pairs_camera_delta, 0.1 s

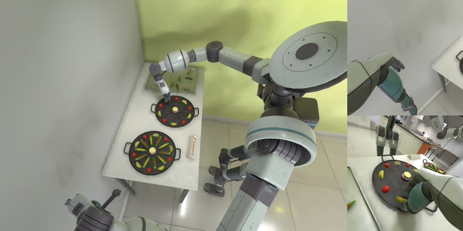R -55 -144 1345, 9 54 84, 37 76 -53, 8, tips 21 37 153, 24 77 155, 9 54 85. L -325 376 670, -3 57 82, 93 32 -19, 119, tips 21 13 152, 30 -130 154, 6 -130 154. Base. Camera 1925, 3 -57 -82

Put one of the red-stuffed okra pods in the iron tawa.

R: position x=+1 y=-12 z=-18 rotation rx=-0.1 ry=+0.1 rz=+0.0 grip=-2 thumb thumb_x=+0 thumb_y=+2 thumb_z=+0 index index_x=+0 index_y=+0 index_z=+0 middle middle_x=+0 middle_y=+1 middle_z=+4 | L: position x=+0 y=+0 z=+0 | base forward=+0 left=+0 turn_left=+0.0
